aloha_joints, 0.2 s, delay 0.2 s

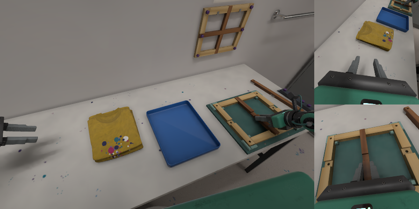R joints 72 108 -101 114 -97 19 -1, 433 -595 36, 67 9 -74, 14 -99 0, 21. L joints 48 88 -56 117 123 -50 125, 488 346 143, 27 -68 -68, -93 -37 1, 43. Torso joints 580. Base. Camera 131 -18 572, 67 -15 -72, -22 -97 0
[0.837, 1.540, -0.978, 2.048, 2.142, -0.874, 2.182, 0.39, 1.253, 1.887, -1.771, 1.996, -1.693, 0.329, -0.010, 0.19, 0.580, 0.000, 0.000, 0.000]

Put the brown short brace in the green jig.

[0.837, 1.539, -0.978, 2.048, 2.143, -0.874, 2.182, 0.39, 1.247, 1.878, -1.792, 1.986, -1.700, 0.285, -0.007, 0.00, 0.580, 0.000, 0.000, 0.000]
